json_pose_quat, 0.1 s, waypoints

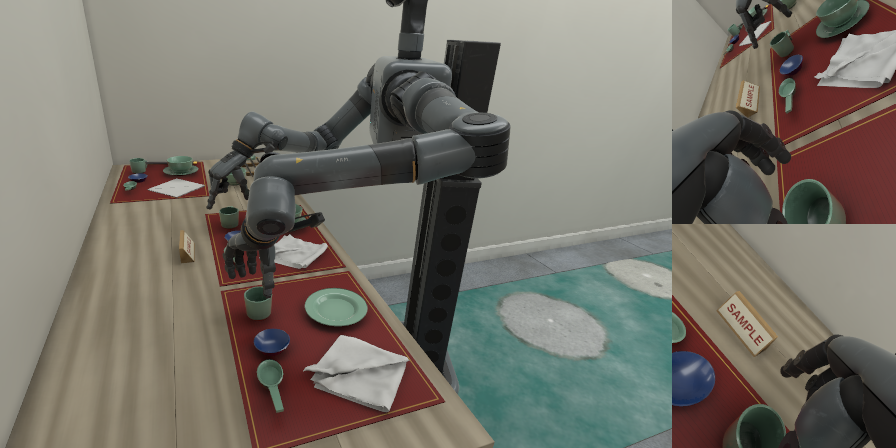R 537 76 869, 0 0 -100, 82 58 0, 70, tips 17 -13 122, 29 104 124, 6 44 75, -13 40 67. L 383 485 870, 0 0 -100, -58 82 0, 72, tips 17 -2 124, 28 -90 125, 6 -91 124, -17 -91 121. Base. Camera 249 1178 1319, -2 -91 -42, -100 0 5
{"right": {"position": [0.537, 0.076, 0.869], "rotation": [0.001, 0.460, 0.888, -0.001], "gripper": 0.070, "thumb": [0.017, -0.013, 0.122], "index": [0.029, 0.104, 0.124], "middle": [0.006, 0.044, 0.075], "ring": [-0.013, 0.040, 0.067]}, "left": {"position": [0.383, 0.485, 0.870], "rotation": [0.001, 0.303, -0.953, 0.001], "gripper": 0.072, "thumb": [0.017, -0.002, 0.124], "index": [0.028, -0.090, 0.125], "middle": [0.006, -0.091, 0.124], "ring": [-0.017, -0.091, 0.121]}, "base": [0.000, 0.000, 0.000]}

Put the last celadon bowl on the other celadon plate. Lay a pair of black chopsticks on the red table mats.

{"right": {"position": [0.537, 0.074, 0.869], "rotation": [0.001, 0.459, 0.888, -0.001], "gripper": 0.058, "thumb": [0.017, -0.001, 0.124], "index": [0.029, 0.098, 0.125], "ring": [-0.013, 0.040, 0.068]}, "left": {"position": [0.387, 0.481, 0.870], "rotation": [0.001, 0.306, -0.952, 0.000], "gripper": 0.079, "thumb": [0.017, 0.004, 0.124], "index": [0.029, -0.097, 0.125], "middle": [0.006, -0.097, 0.124], "ring": [-0.018, -0.097, 0.121]}}
